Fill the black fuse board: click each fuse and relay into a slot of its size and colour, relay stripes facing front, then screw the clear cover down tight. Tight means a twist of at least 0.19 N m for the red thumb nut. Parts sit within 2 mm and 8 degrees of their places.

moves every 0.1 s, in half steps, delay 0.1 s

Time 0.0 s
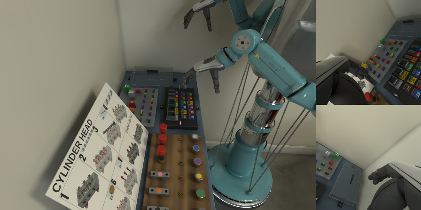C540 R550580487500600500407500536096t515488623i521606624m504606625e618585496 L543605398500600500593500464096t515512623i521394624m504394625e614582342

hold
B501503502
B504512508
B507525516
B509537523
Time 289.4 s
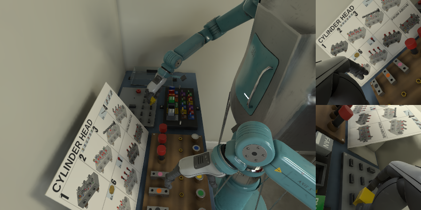C540 R493652439482598508426493433011t516528624i515565625m507545563e574584492 L525627316503600500600497492096t515512623i521394624m504394625e608602281

R469500529487542492500
R470500528489542491500
R469500529489542491500
R470500528487542492500
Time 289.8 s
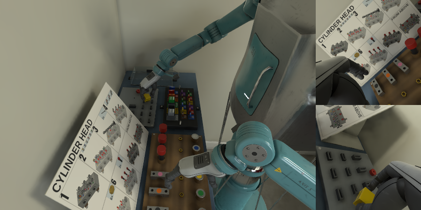C540 R487652445491600503409493460011t516528624i515565625m507545563e573587489 L525627316503600500600497492096t515512623i521394624m504394625e608602281

R469500529487542492500e490508485
R470500528489542491500
R474500525487542492500t501523492
R480502521487540492500
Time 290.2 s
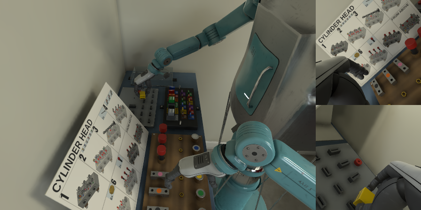C540 R481652450498600495400497491011t516528624i515565625m507545563e571589485 L525627316503600500600497492096t515512623i521394624m504394625e609601282

R481508518491530494500
R481512518495520496500
R486516512
R495518506
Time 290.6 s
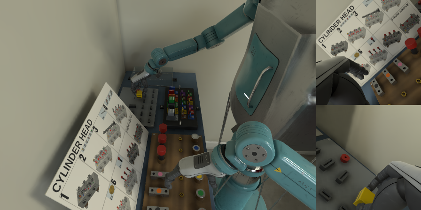C540 R477655454500599490400501507011t515528624i515565625m507545563e569591482 L525627316503600500600497492096t515512623i521394624m504394625e609601282

R498514501500500500500
hold
R500500500
hold
hold
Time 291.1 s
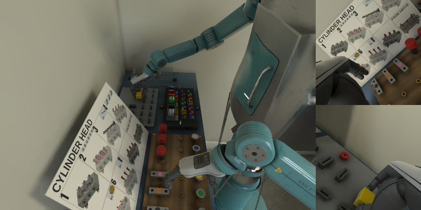C540 R477656454500599490400501507011t515528624i515565625m507545563e568591481 L525627316503600500600497492096t515512623i521394624m504394625e609601282

R500504500
R500508500
R500510500
R500506500
hold
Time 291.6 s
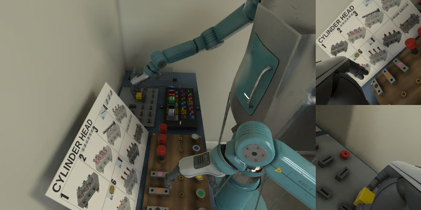C540 R477658454500599490400501507011t515528624i515565625m507545563e568592480 L525627316503600500600497492096t515512623i521394624m504394625e609601282

hold
R500502500
hold
R502502499
R502502499
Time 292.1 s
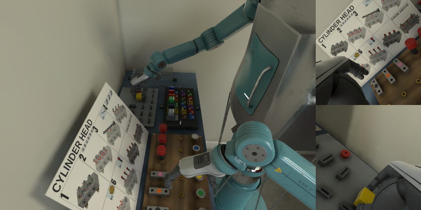C540 R477658454500599490400501507011t515528624i515565625m507545563e568592480 L525627316503600500600497492096t515512623i521394624m504394625e609601281

R500504500
hold
R500502500
hold
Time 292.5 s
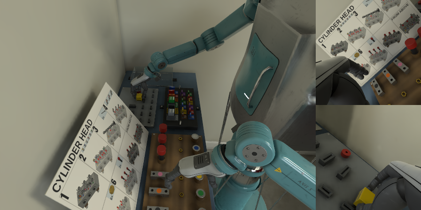C540 R477659454500599490400501507012t515528624i515566625m507545563e568592480 L525627316503600500600497492096t515512623i521394624m504394625e609601281

hold
Rt501511497i502489497
Rt500499500i500499500
Ri500501500
Rt500499500i500501500
Rt500499500i500502500
Rt500498500i500502500
Rt500496500i500504500
Ri500503500m500500501
Rm500499505
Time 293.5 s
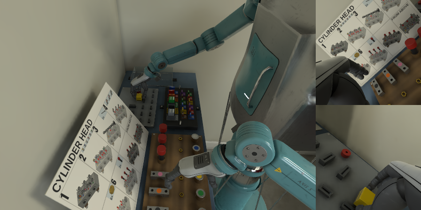C540 R477659454500599490400501507017t515524624i515569625m507545563e568592480 L525627316503600500600497492096t515512623i521394624m504394625e609601282

Rm500498507
R500498500m500499507
R500494500m500500506
R500486500m500500502
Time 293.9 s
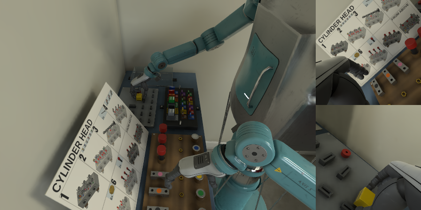C540 R477659454500599490400501507020t515522624i515571625m507543569e568592480 L525627316503600500600497492096t515512623i521394624m504394625e609601282

R500476500m500500502
R500472500m500500502
R498478501
R500488500
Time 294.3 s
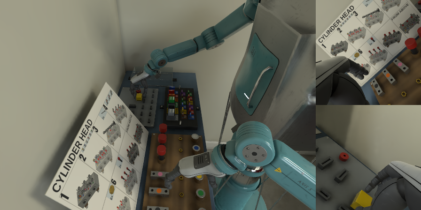C540 R477654454500599490400501507020t515522624i515571625m507543573e569591482 L525627316503600500600497492096t515512623i521394624m504394625e609601281

R500496500
hold
hold
R499500498504500499500t501502500i501498500
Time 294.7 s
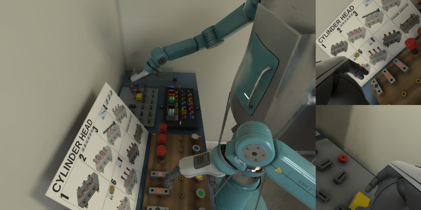C540 R477653454500599490400501507020t515522624i515571625m507543574e569590482 L525627316503600500600497492096t515512623i521394624m504394625e609601281

R499500498510500500500t501508499i501491499m500501499
R499500496516500499500t500503500i500497500m500501500
R501500494522500497500t500499500i499502500
R498500494528500498500t500496501
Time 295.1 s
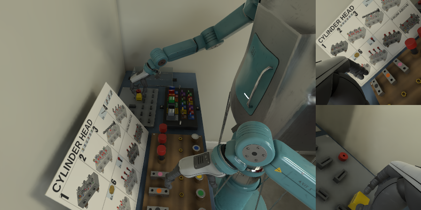C540 R477653454501600501400501507015t515526624i515568625m507544573e567591480 L525627316503600500600497492096t515512623i521394624m504394625e609601282

R498500494533500499500i500503500
R500502493535498498500
R500502493535498498500
R501502494535500498500
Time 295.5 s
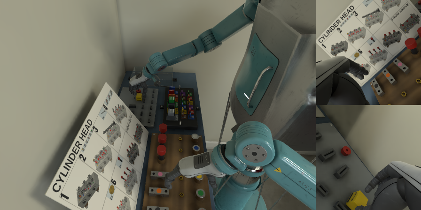C540 R477653453502597526400501507019t515523624i515571625m507544574e564593474 L525627316503600500600497492096t515512623i521394624m504394625e608601282

R500502493535500498500
R500502493535500498500e476500468
R498502494535500498500
R499504496535500498500
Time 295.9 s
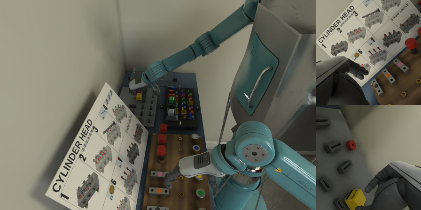C540 R477653453504587549400500507019t515523624i515571625m507544574e559593467 L525627316503600500600497492096t515512623i521394624m504394625e609601282

R501504494535498498500
R501502494530498498500
R499502496523500499500
R499502498516500499500
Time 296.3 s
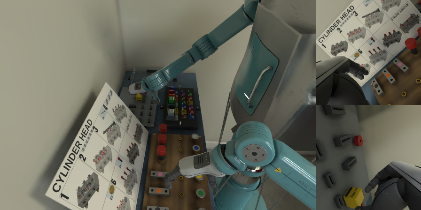C540 R477653453504574567400500506019t515523624i515571625m507544574e556594460 L525627316503600500600497492096t515512623i521394624m504394625e609601282

R500502500510500500500
hold
hold
hold
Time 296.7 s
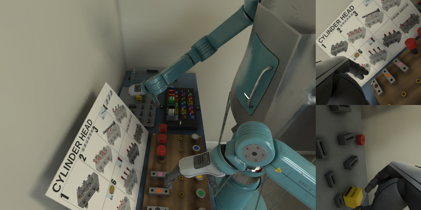C540 R477653453504571571400500506019t515523624i515571625m507544574e555594458 L525627316503600500600497492096t515512623i521394624m504394625e609601282

R500506500
R500510500
R499512498
R500512500
R500512500
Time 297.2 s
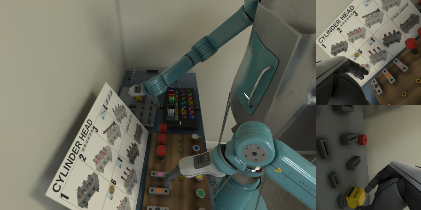C540 R477655453504571571400500506019t515523624i515571625m507544574e555595457 L525627316503600500600497492096t515512623i521394624m504394625e609601282

R499512498
R499510498
R500510500
R501508502
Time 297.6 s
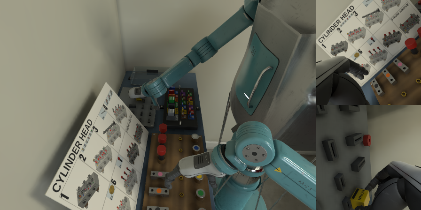C540 R477658452504571570400500506019t515523624i515571625m507544574e555595456 L525627316503600500600497492096t515512623i521394624m504394625e609601282

R500506500
hold
hold
Rt500502500
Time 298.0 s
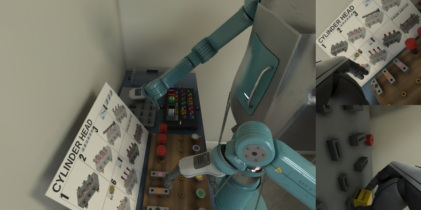C540 R477659453504571570400500506019t515523624i515571625m507544574e555595455 L525627316503600500600497492096t515512623i521394624m504394625e609601282

Rt500506500i500496500
hold
Rt500505500i500496500
Rt500501500i500499500
Rt501509498i501491498m500500499
Rt501518495i502483495m500500497
Rt502523492i503478492
Rm500500497
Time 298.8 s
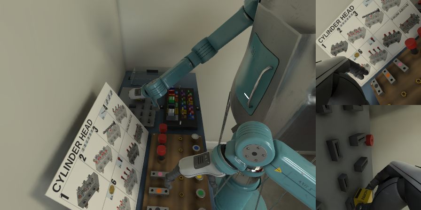C540 R477659453504571570400500506011t515529624i515566625m507544571e555595455 L525627316503600500600497492096t515512623i521394624m504394625e609601282

Rt502523492i503478492m500500497
Rm500500497
R500496500m500500497
R500492500m500500497
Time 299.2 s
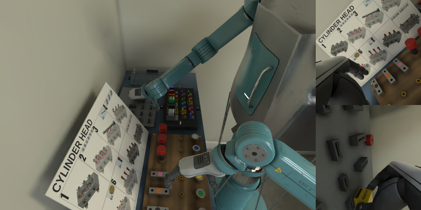C540 R477659453504571570400500506010t515529624i515566625m507544568e555595455 L525627316503600500600497492096t515512623i521394624m504394625e609601282

R500488500
R500486500m500500497
R501488502
R500494500
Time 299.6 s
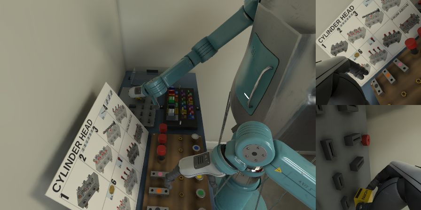C540 R477656453504571570400500506010t515529624i515566625m507544565e555595457 L525627316503600500600497492096t515512623i521394624m504394625e609601282

Rm500501498
hold
hold
R500490500
R500478500
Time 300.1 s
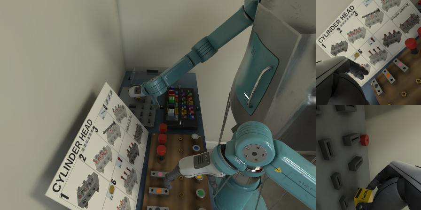C540 R477655453504571570400500506011t515529624i515566625m507545563e555595457 L525627316503600500600497492096t515512623i521394624m504394625e609601282

R499474503494500499500
R501478504484500499500
R500484507474500501500
R500490507468500503500e514492546
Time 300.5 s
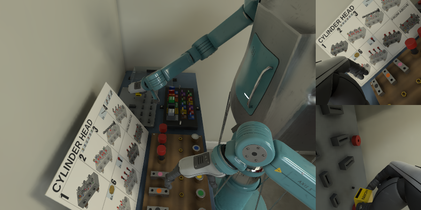C540 R477651453504578562400500506011t515529624i515566625m507545563e557594463 L525627316503600500600497492096t515512623i521394624m504394625e609601282

R502494506463500503500
R502496506462500502500
R500496507462500502500
R500496507462502502500
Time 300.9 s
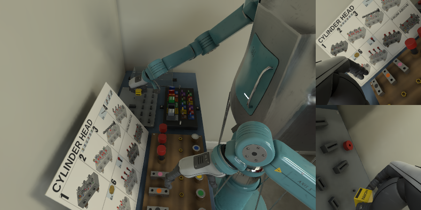C540 R477650453503592539400500506011t515529624i515566625m507545563e561592472 L525627316503600500600497492096t515512623i521394624m504394625e609601281

R500498507461502503500
R500498507461500503500
R500498507462500502500
R501498509462500502500
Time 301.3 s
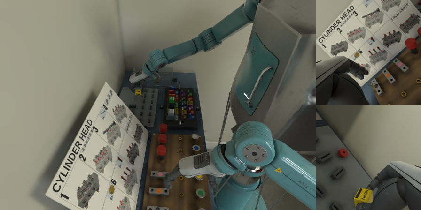C540 R477650454501599512400501506011t515529624i515566625m507545563e566591479 L525627316503600500600497492096t515512623i521394624m504394625e609601281

R501500509462500502500
R501502509462500502500
R500502507462500502500t501523492
R501502509462500502500
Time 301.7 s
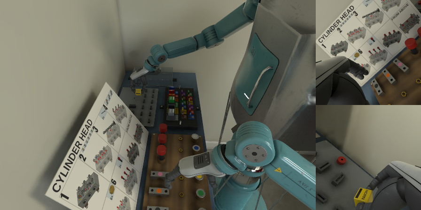C540 R477650454500599487400501506011t515529624i515566625m507545563e569590483 L525627316503600500600497492096t515512623i521394624m504394625e609601281

R500502507462500502500
R500502507462502502500
R500502507461502503500
R500502507461500503500
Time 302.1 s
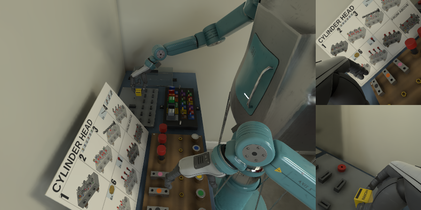C540 R477650455499590457400502507011t514530624i515566625m507545563e571589486 L525627316503600500600497492096t515512623i521394624m504394625e609601281

R499504506461500503500
R501504504462502502500
R502504503467502501500
R501504502472500502500
